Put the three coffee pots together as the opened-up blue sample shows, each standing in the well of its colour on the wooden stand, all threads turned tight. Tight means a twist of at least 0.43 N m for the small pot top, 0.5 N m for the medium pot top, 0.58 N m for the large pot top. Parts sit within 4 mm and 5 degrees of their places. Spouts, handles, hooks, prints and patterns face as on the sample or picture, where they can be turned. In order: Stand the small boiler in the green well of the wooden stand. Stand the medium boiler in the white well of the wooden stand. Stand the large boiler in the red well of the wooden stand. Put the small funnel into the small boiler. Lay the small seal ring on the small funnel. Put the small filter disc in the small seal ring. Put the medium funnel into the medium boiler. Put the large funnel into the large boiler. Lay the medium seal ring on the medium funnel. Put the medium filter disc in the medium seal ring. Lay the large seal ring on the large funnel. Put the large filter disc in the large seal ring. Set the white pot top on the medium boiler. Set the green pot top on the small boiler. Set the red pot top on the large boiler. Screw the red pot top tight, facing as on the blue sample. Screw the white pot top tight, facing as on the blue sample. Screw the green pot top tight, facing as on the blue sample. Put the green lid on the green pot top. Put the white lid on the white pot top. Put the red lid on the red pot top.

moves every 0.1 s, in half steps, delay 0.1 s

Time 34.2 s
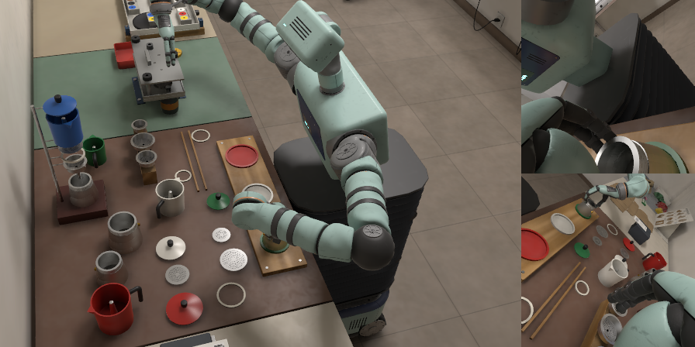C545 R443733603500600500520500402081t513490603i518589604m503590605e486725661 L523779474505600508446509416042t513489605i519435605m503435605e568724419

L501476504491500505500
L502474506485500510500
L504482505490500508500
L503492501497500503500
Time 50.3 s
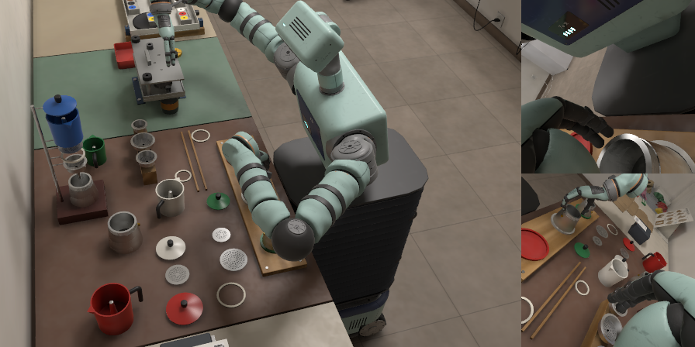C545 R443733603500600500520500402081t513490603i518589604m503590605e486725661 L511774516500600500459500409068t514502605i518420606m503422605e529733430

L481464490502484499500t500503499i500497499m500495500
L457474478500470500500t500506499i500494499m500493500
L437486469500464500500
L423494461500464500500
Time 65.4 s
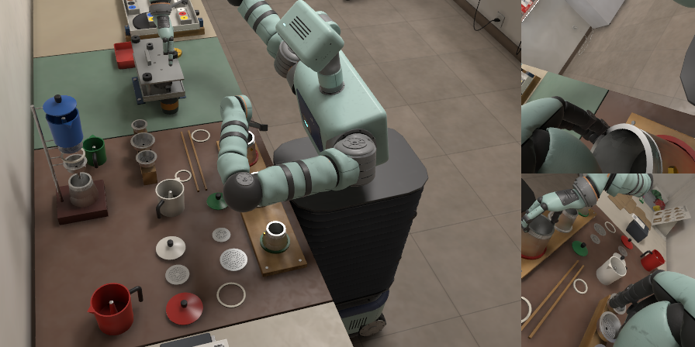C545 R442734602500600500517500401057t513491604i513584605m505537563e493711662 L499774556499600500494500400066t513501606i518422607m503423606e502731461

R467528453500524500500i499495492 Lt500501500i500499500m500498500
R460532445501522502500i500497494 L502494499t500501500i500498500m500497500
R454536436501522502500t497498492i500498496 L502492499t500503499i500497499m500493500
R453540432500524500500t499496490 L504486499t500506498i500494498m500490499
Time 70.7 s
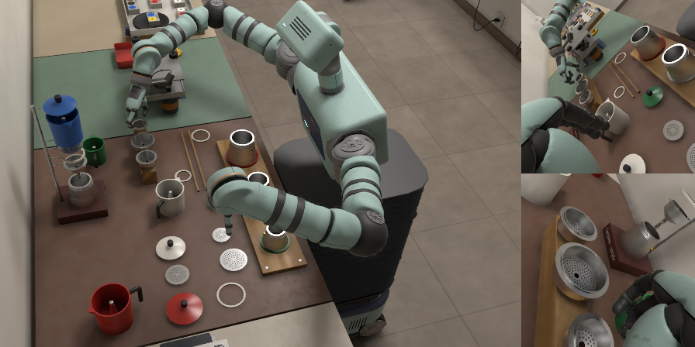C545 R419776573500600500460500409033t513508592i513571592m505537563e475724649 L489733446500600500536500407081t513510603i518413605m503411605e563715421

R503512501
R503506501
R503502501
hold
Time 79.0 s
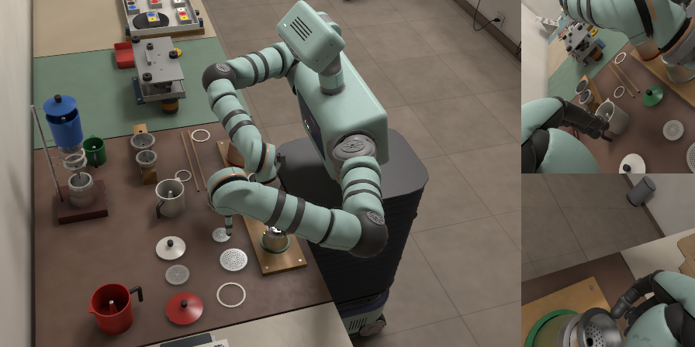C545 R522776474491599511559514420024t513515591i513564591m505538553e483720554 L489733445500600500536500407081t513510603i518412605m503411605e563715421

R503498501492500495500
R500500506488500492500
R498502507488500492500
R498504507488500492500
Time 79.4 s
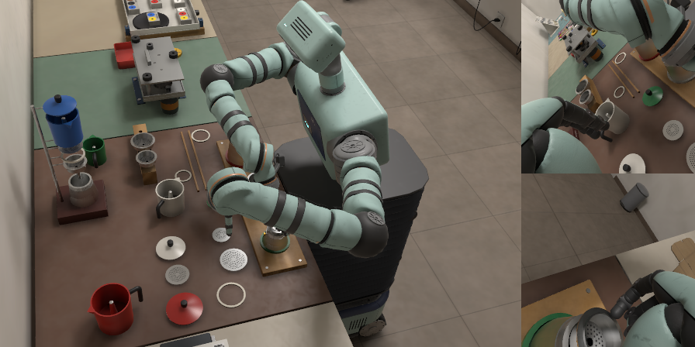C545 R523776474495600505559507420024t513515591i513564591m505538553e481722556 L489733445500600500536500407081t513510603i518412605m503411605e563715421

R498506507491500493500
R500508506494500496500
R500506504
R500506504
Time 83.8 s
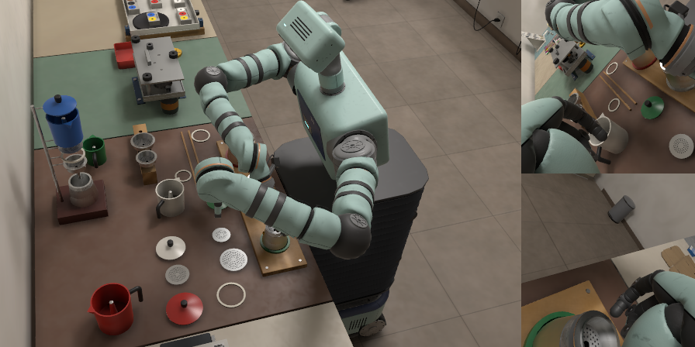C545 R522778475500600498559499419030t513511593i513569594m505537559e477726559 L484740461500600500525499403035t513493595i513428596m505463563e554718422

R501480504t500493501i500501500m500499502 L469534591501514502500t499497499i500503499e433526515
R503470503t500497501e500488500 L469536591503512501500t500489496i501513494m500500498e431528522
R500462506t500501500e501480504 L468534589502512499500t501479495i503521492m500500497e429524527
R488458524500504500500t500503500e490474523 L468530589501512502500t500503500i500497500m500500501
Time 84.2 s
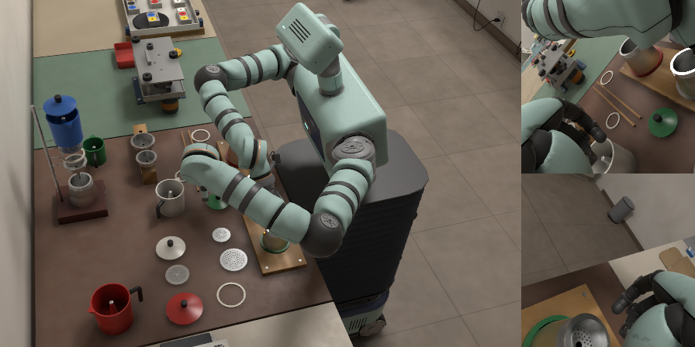C545 R522774475500600498559499419040t513503595i512573595m505537562e477725559 L476749480501600500515500401028t513489594i513433595m505463562e540722426

R475462548500506500500 L470536591501512502500t500504498i499494499
R460466569500508500500 L467536592501514502500t499513500i498486501
R448470582500508500500 L466536590500514500500
R444472590502508499500 L468536589500512500500
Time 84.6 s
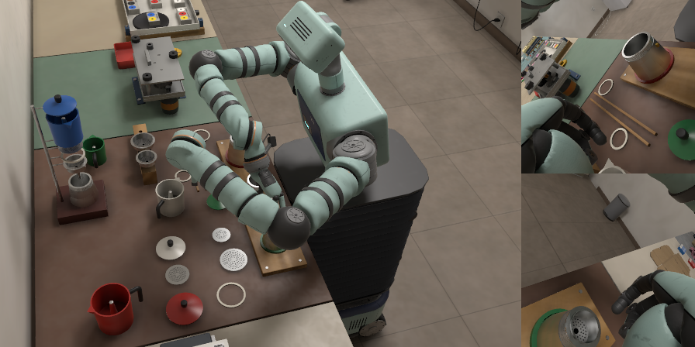C545 R517766484499600498555499417037t513506595i513573595m505537562e472718569 L469757500500600500504500400025t513486592i513434592m505463562e524727434

R445472592502508499500 L468534589501512502500t500503500
R447472591502508499500 L468534589501512502500
R446474594502508499500 L470536589501512502500
R444474594502506499500 L470542584501512502500
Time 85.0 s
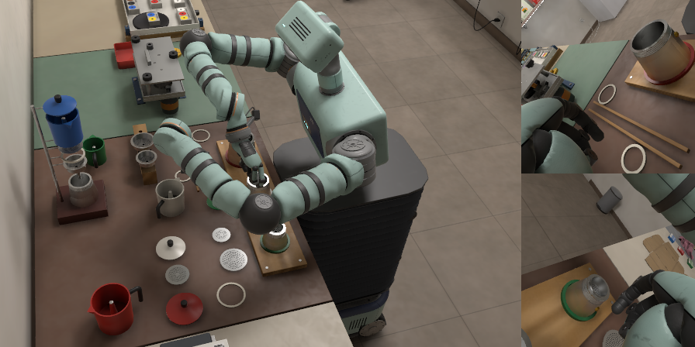C545 R504761504500600498550498413036t513506595i513573595m505537562e465716591 L462765520501600500495500400033t513492592i513430592m505463562e510731448

R445472592503506501500 L472548577501512502500
R444472590503508501500 L479558557501514502500
R444472590502508499500 L489564534499514503500
R444474590502508499500 L495556515501512502500
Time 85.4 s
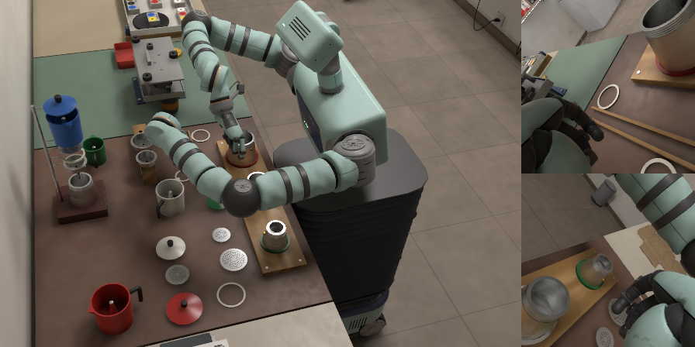C545 R492755524499600498545499411036t513506595i513573595m505537562e464715615 L456777536501600500484500401033t513492592i513430592m505463562e501737463

R446474589502508499500 L499542503501510502500
R446472589503508501500 L502522499501506502500
R444472590503508501500 L504504499
R444472590502508499500 L504498499
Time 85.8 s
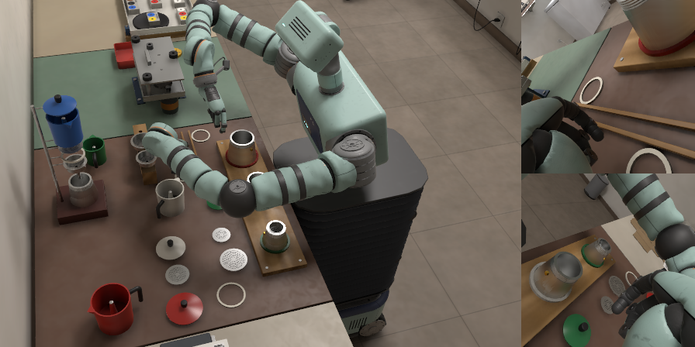C545 R480750544500600498539498408036t513506595i513573595m505537562e471715637 L455787538500600500477500403033t513492592i513430592m505463562e500742466

R444472590502508499500
R444472590502508499500e547488555
R444472588503508501500e544490547
R444472588503508501500
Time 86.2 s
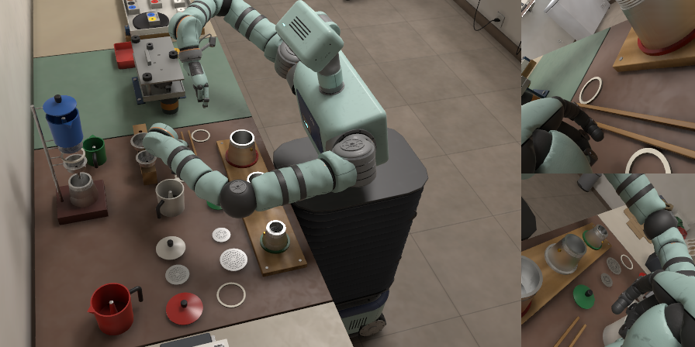C545 R467744565500600498533498406036t513506595i513573595m505537562e482714653 L455787538500600500477500403033t513492592i513430592m505463562e500742466

R444472590502508499500
R444472590502508499500
R446472587503508501500
R450474581503508501500
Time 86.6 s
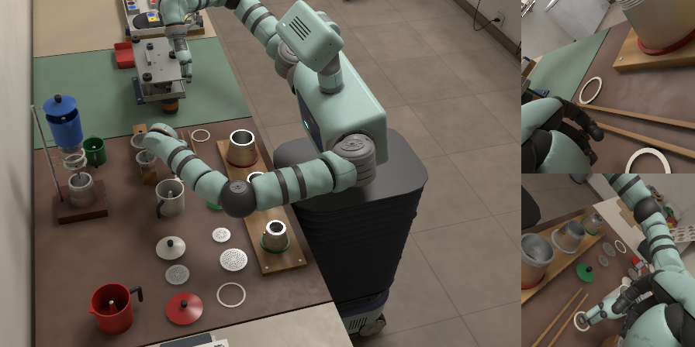C545 R455738585500600499527499404036t513506595i513573595m505537562e490713661 L455787538500600500477500403033t513492592i513430592m505463562e500742466

R455476573502508499500
R465480559502508499500
R473486542503506501500
R487492522503504501500
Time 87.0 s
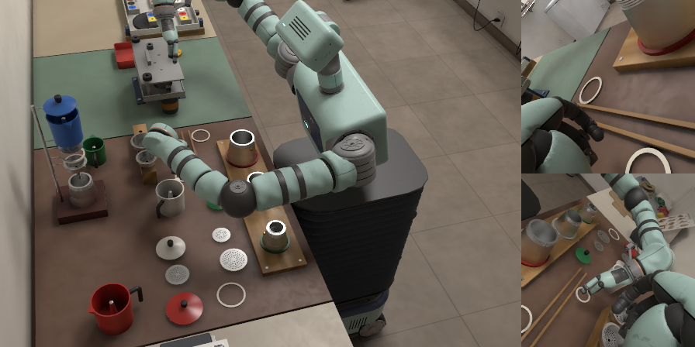C545 R445734601500600499522499402036t513506595i513573595m505537562e493713663 L455787538500600500477500403033t513492592i513430592m505463562e500742466

hold
R502496499
hold
hold
hold
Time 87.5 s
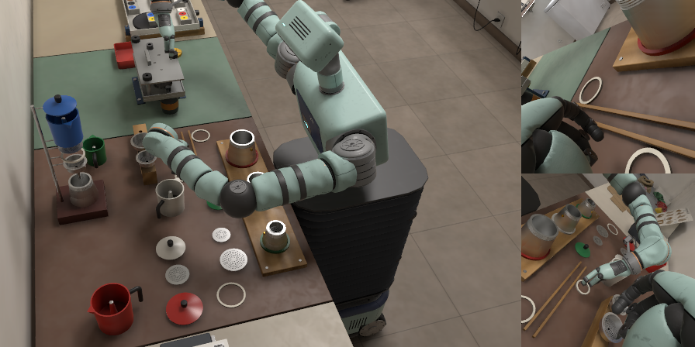C545 R443733604500600500520500402036t513506595i513573595m505537562e493713663 L455787538500600500477500403033t513492592i513430592m505463562e500742466

R503496497 L504496499
R504496494 L505496496
hold
hold
hold
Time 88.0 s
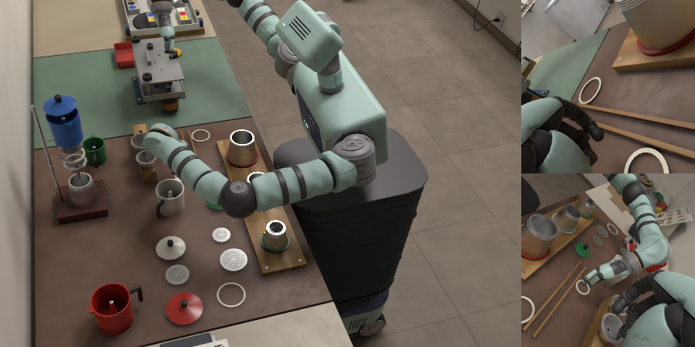C545 R443733603500600500520500402036t513506595i513573595m505537562e493713663 L455787538500600500477500403033t513492592i513430592m505463562e500742466

L506518498
L507536495
L504540494
L503532497
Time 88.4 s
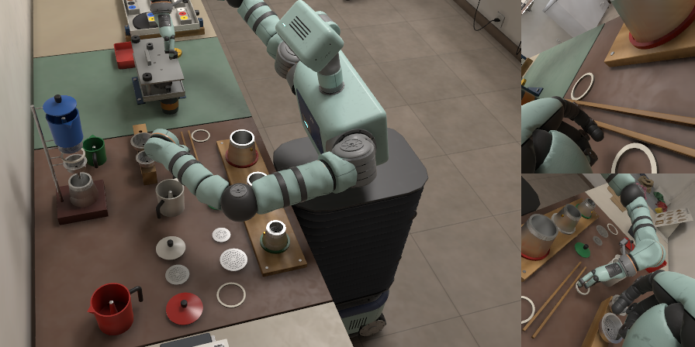C545 R443733604500600500520500402036t513506595i513573595m505537562e493713663 L455792537500600500477500403033t513492592i513430592m505463562e500744465

L504516499
L504502499
hold
hold
L504500499
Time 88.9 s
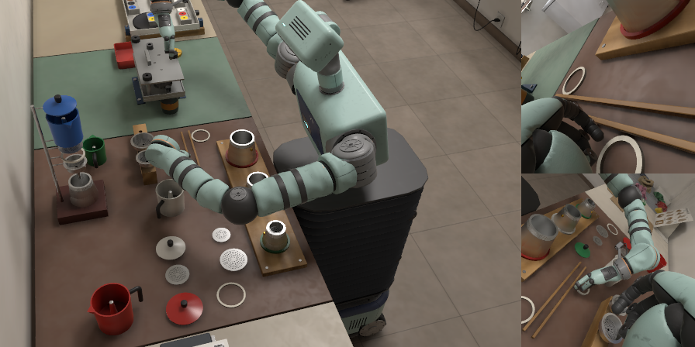C545 R443733604500600500520500402036t513506595i513573595m505537562e493713663 L456796537500600500477500403033t513492592i513430592m505463562e501747465

L504504500
L504506500
L504506499
hold
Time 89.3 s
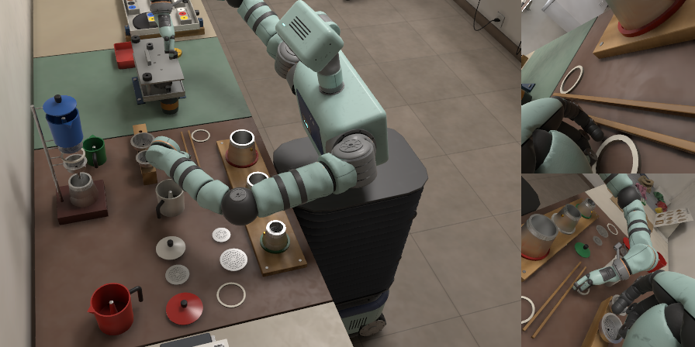C545 R443733604500600500520500402036t513506595i513573595m505537562e493713663 L456797537500600500477500403033t513492592i513430592m505463562e501748465

hold
Lt500497499i500503499
Lt501495499i501505499
hold
Li501505500
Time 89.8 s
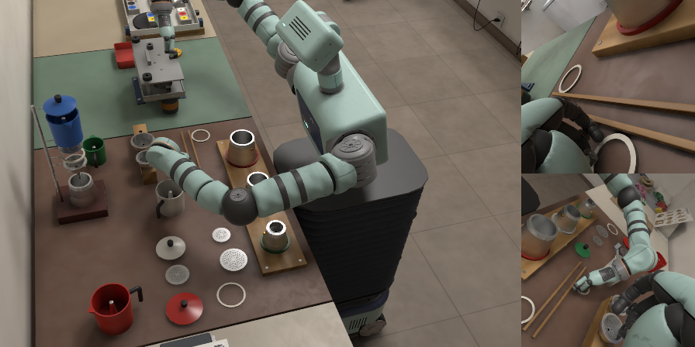C545 R443733604500600500520500402036t513506595i513573595m505537562e493713663 L456798537500600500477500403029t513489591i513433592m505463562e501748465

Li500504499
Lt500496500i500505499m500500498
Lm500500497
Lt500495499i501505499
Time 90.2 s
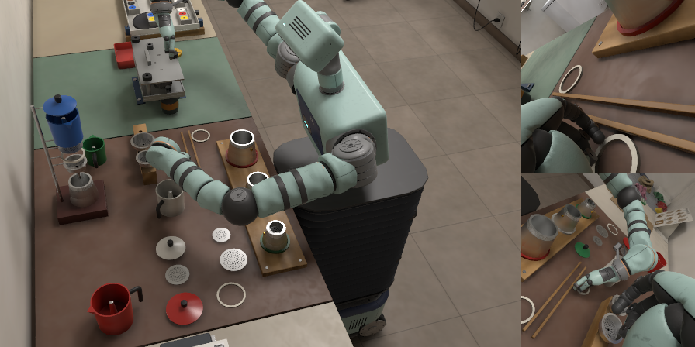C545 R443733604500600500520500402036t513506595i513573595m505537562e493713663 L456798537500600500477500403028t513489591i513434591m505463561e501748465

Lm500500497
Lm500500497
hold
Lt500494499i501507499m500500497
Li501508498
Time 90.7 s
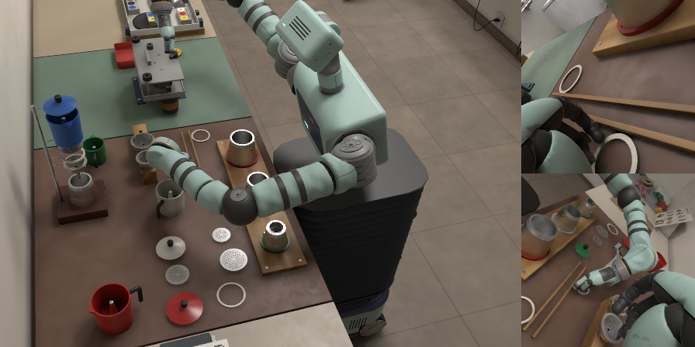C545 R443733603500600500520500402036t513506595i513573595m505537562e493713663 L456797537500600500477500403027t514488591i513434592m505463557e501748465

L504496499
L504492499m500500498
L502488499
L502482499500502500500
L504468499500504500500t500493498m500499499
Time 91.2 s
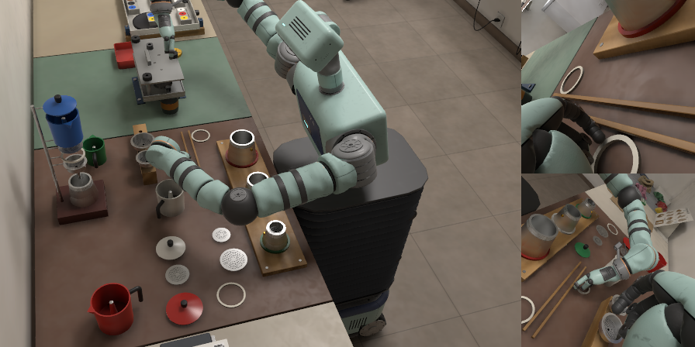C545 R443733604500600500520500402036t513506595i513573595m505537562e493713663 L456797537500600500477500403027t514488591i514434592m505463554e501747465

L504454499500506500500
L505438496500508500500
L512426491500508500500
L536432471500508500500
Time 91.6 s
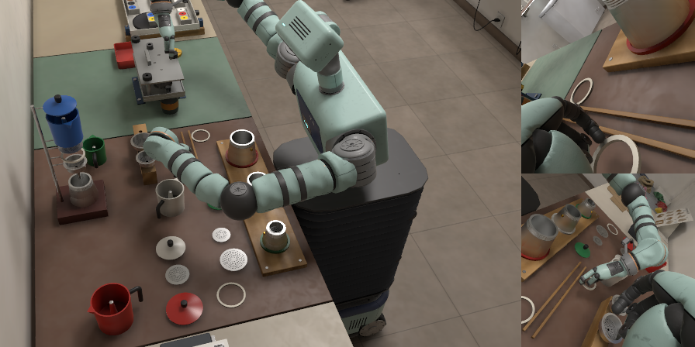C545 R443733604500600500520500402036t513506595i513573595m505537562e493713663 L456787537500600500472500404027t514488591i513433592m505462553e500742465

L557446448500508500500
L571462434500508500500
L578478430499508498500
L580486429499508498500
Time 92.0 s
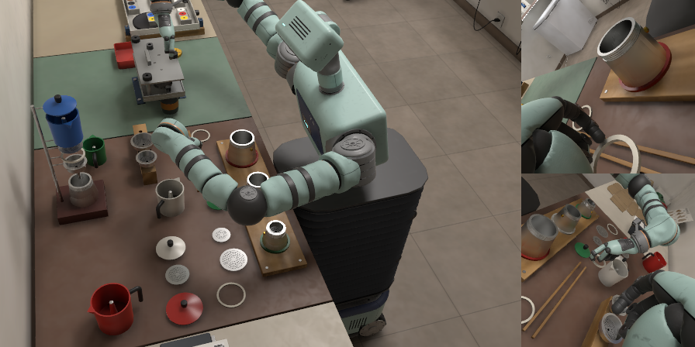C545 R443733603500600500520500402036t513506595i513573595m505537562e493713663 L467775527499600500467500406027t514488591i513433592m505462553e506735453

R502498499 L578488430499510498500
L578488430501510497500
L580486429501508497500
L580486429499508498500
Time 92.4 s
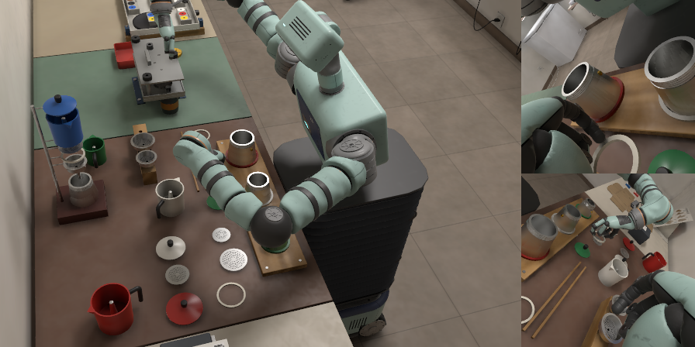C545 R443733603500600500520500402036t513506595i513573595m505537562e493713663 L483773512499600500461500408027t514488591i513433592m505462553e520733437

L580486429499510498500
L580488429499510498500
L580488429499508498500
L578486430499508498500
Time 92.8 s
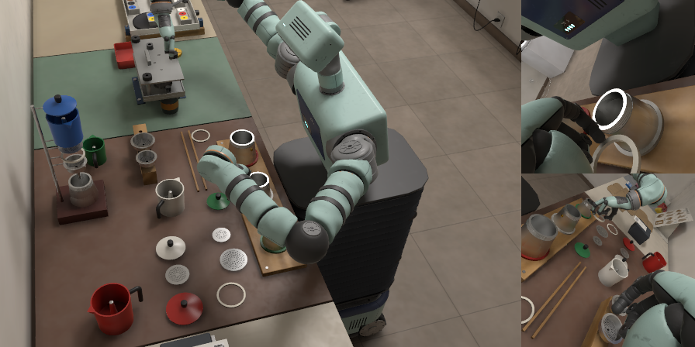C545 R443733603500600500520500402036t513506595i513573595m505537562e493713663 L500770496499600500455500411027t514488591i513433592m505462553e539729425

L579488431499510496500t499494499m500500499
L573492438499510498500
L560500445499508498500
L541516463499508498500
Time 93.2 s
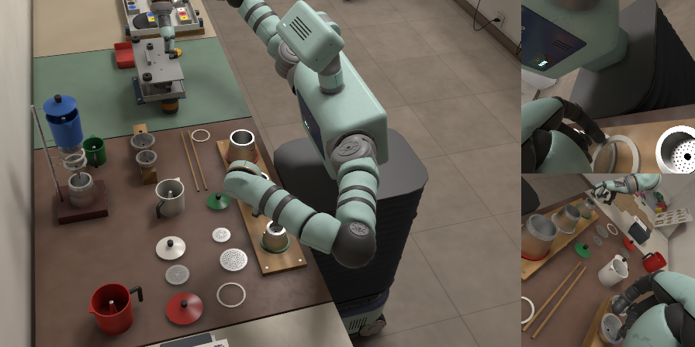C545 R443733603500600500520500402036t513506595i513573595m505537562e493713663 L517768481499600500449500414028t513488591i513434592m505462553e561723420

L526526477499508498500
L511518489499506498500
hold
L503498501
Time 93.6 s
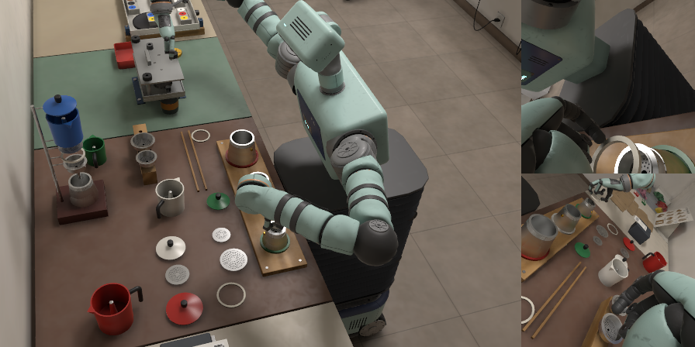C545 R443733603500600500520500402036t513506595i513573595m505537562e493713663 L522772475500600500445500417028t513488591i514434592m505462552e569721420

hold
hold
L502498499
L503504501496500501500
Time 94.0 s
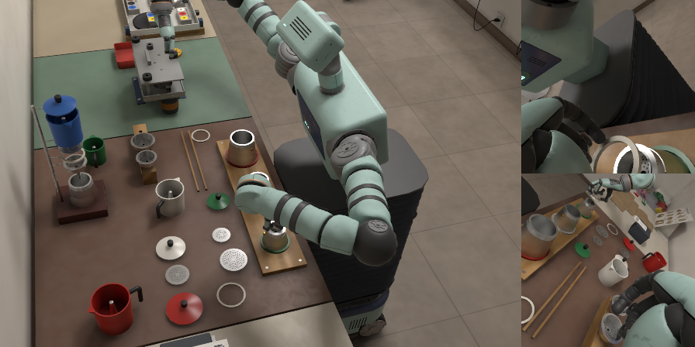C545 R443733603500600500520500402036t513506595i513573595m505537562e493713663 L523772475500600500445500417028t513488591i514434592m505462552e568721420

L506516504491500505500
L508520505488500509500
L508518503486500509500
L506514504490500508500
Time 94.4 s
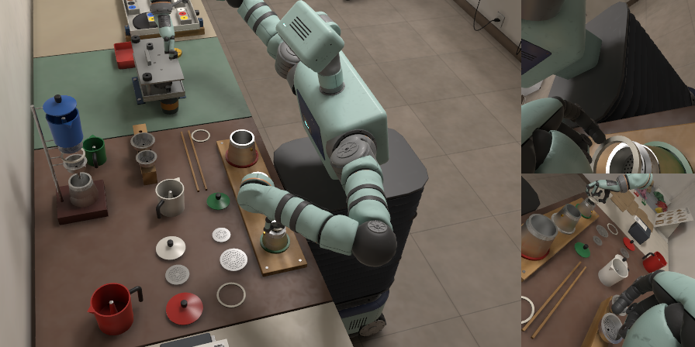C545 R443733603500600500520500402036t513506595i513573595m505537562e493713663 L523775476496600494445493417028t513488591i514434592m505462552e569721420

L503510503
L502506499
L501502497
L499498496
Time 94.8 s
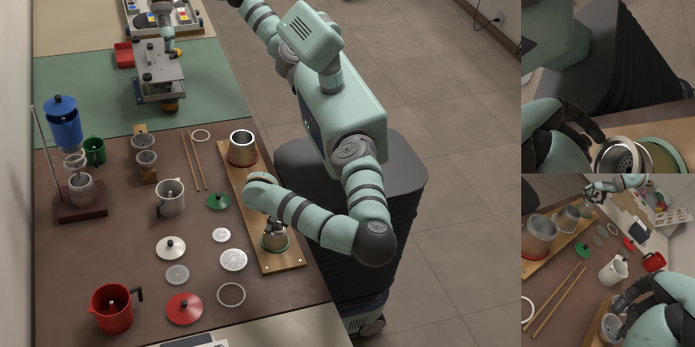C545 R443733603500600500520500402036t513506595i513573595m505537562e493713663 L523778476493599490445488417028t513489591i514434592m505462552e568722420

L498498494501500497500
L500500496505500496500
L501500497509500495500
L499500498510500494500
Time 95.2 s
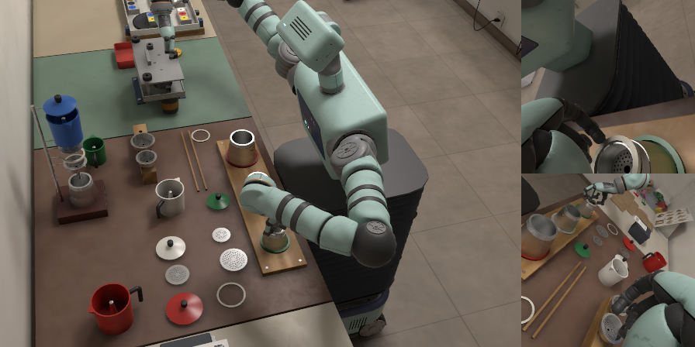C545 R443733603500600500520500402036t513506595i513573595m505537562e493713663 L523778475495600492445491417028t513489591i514434591m505462552e568722419

L500500500510500494500
L503500501509500495500
hold
hold
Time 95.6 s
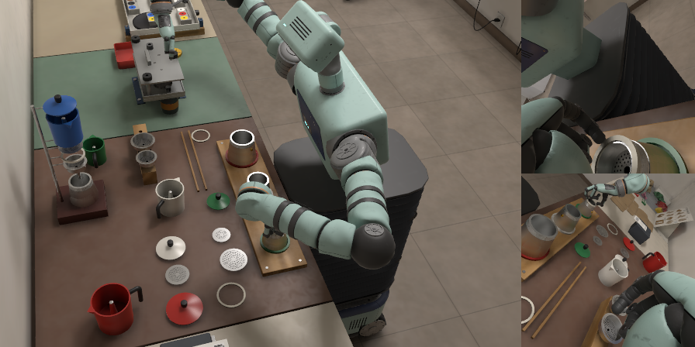C545 R443733603500600500520500402036t513506595i513573595m505537562e493713663 L523779475500600500444500417028t513489591i514434591m505462552e568723419

Lt500495499i500506499
L502496499t500498500i500502500
L502494499t500501500i500499500
L503492501t499502500
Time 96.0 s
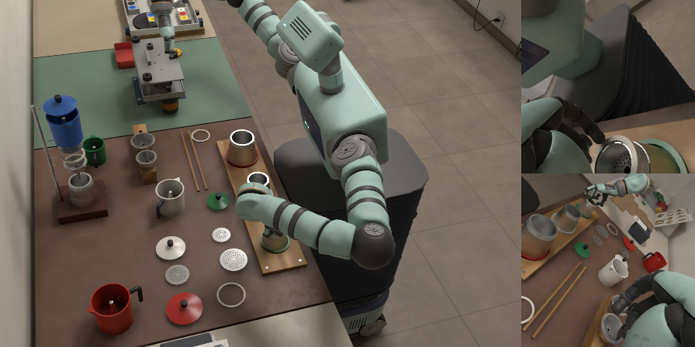C545 R443733603500600500520500402036t513506595i513573595m505537562e493713663 L523779475500600500444500417028t513489591i513434592m505462552e568723419

L503492501t499503500i500497500
L502492499t500505503i500494503m500501503
L502488499m500501505
L503480501
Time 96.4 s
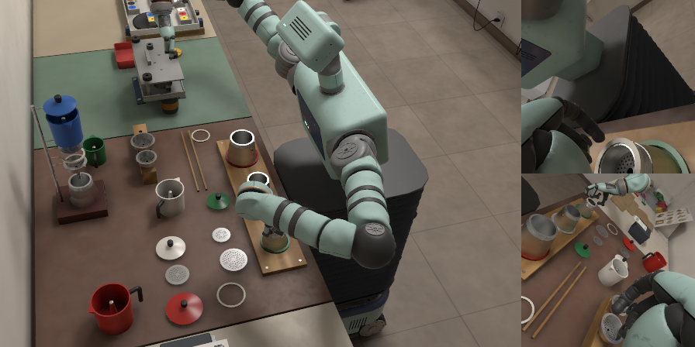C545 R443733603500600500520500402036t513506595i513573595m505537562e493713663 L523778475500600500444500417032t512492592i513431592m505463553e568723419

L503470501i499499501m500500505
L498462501500496500500t500499499i499500500m500500506
L480466503500484500500t500497500i500503499m500500504
L456478508500470500500t500499499i500501499m500500503
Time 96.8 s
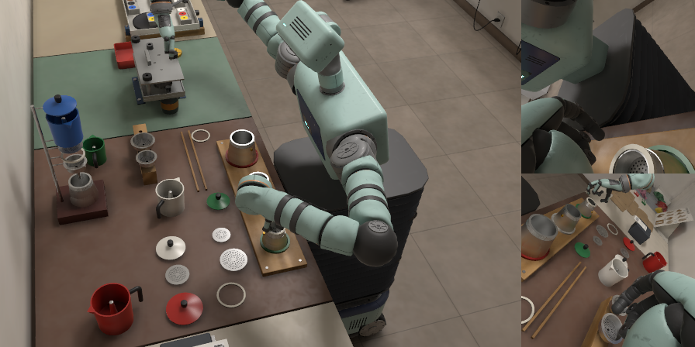C545 R443733603500600500520500402036t513506595i513573595m505537562e493713663 L523772475500600500445500416036t513494594i513428595m505463560e569721420

L434488512500464500500
L420496514500462500500
L411500515501462502500e439522504
L410504517501462502500e439516508
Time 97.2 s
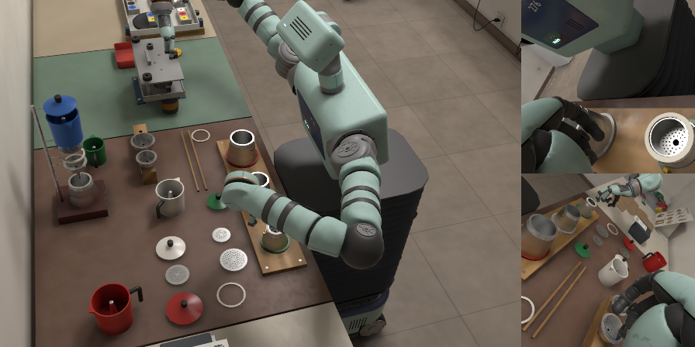C545 R443733603500600500520500402036t513506595i513573595m505537562e493713663 L509769478501600499468500405034t513493593i513429594m505463562e561724420

L417520517501462502500e443526509
L427536515499462503500e457534506
L450552509499462503500e477532502
L475560503501460502500e503526497
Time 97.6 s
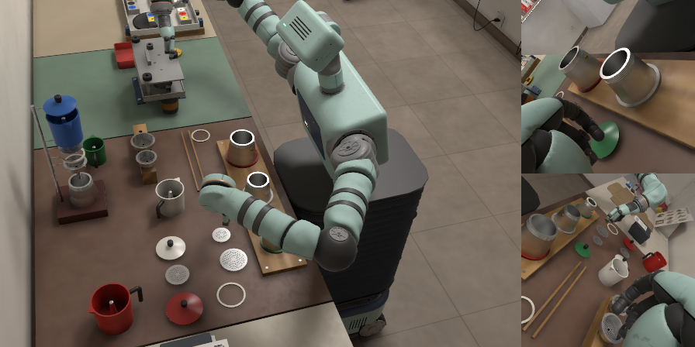C545 R443733603500600500520500402036t513506595i513573595m505537562e493713663 L490774481501600500497500400034t513493593i513429594m505463562e549730421

L494556500501460502500e517520494
L502542499499466503500
L503522501499480503500
L503504501501492502500
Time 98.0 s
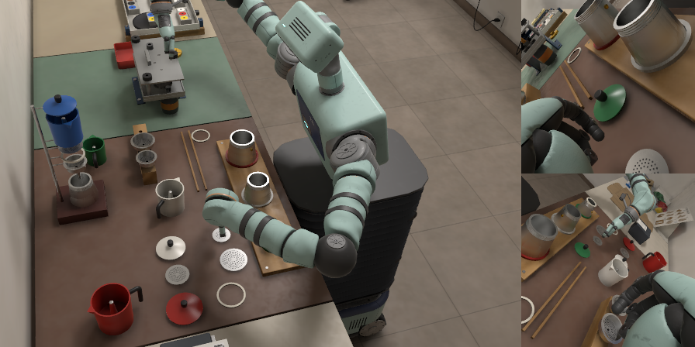C545 R443733603500600500520500402036t513506595i513573595m505537562e493713663 L486786482501600500525500403034t513493593i513429594m505463562e551733420

hold
hold
L504520500
L504538500
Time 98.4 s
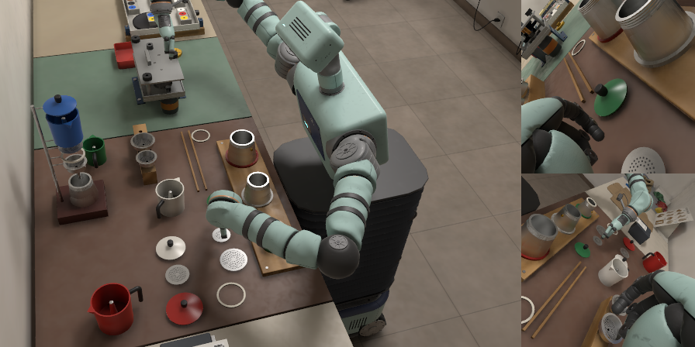C545 R443733603500600500520500402036t513506595i513573595m505537562e493713663 L486787482500600500529500404034t513493593i513429594m505463562e552734420

L504540499
L504534499
L503518501
hold
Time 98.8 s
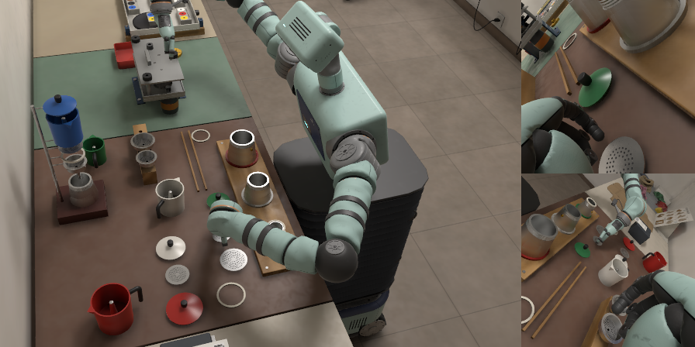C545 R443733603500600500520500402036t513506595i513573595m505537562e493713663 L487795482500600500528500404034t513493593i513429594m505463562e551738420

hold
hold
L502498499
L504502499
L504504499
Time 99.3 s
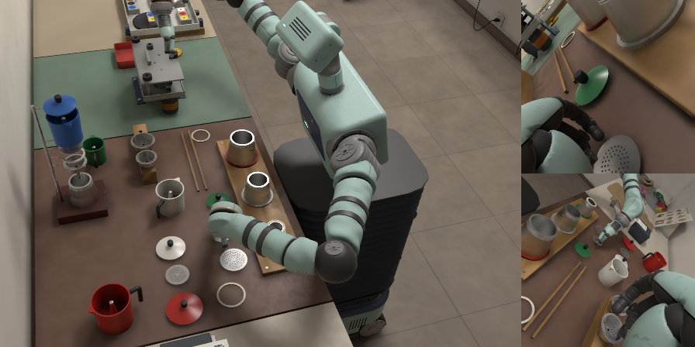C545 R443733603500600500520500402036t513506595i513573595m505537562e493713663 L487796482500600500528500404034t513493593i513429594m505463562e551738420

L502504499
L502502499
hold
Lt500494498i500505498
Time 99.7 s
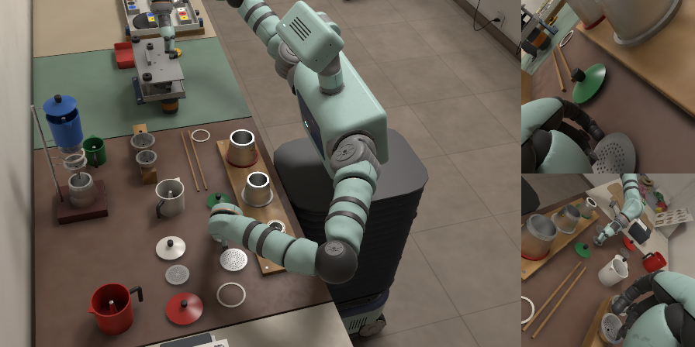C545 R443733603500600500520500402036t513506595i513573595m505537562e493713663 L487797482500600500528500404034t513493593i513429594m505463562e551738420

hold
hold
L503498501t500501500i500499500
Lt500499501i500502500m500500499
